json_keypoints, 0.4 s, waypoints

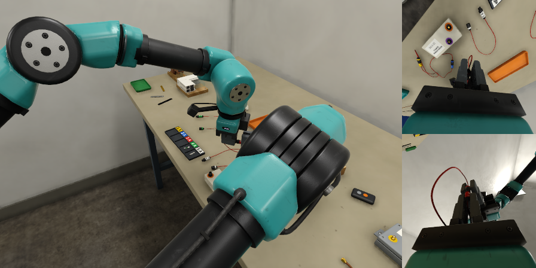R 708 -175 157, -21 98 1, -97 -21 6, 9. L 696 -128 153, 16 11 -98, 96 21 18, 11. Camera 165 -393 600, 67 45 -59, 54 -84 -4
{"right": {"points": [734.0, -291.7, 155.3, 722.4, -171.4, 155.9, 694.1, -177.6, 157.6]}, "left": {"points": [676.2, -141.3, 270.8, 710.3, -124.8, 155.9, 680.8, -131.4, 150.4]}}

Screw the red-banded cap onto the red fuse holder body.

{"right": {"points": [743.0, -289.4, 151.5, 723.0, -170.9, 144.6, 710.6, -173.7, 160.0]}, "left": {"points": [676.3, -141.4, 271.1, 705.2, -126.0, 155.2, 686.0, -130.4, 151.6]}}
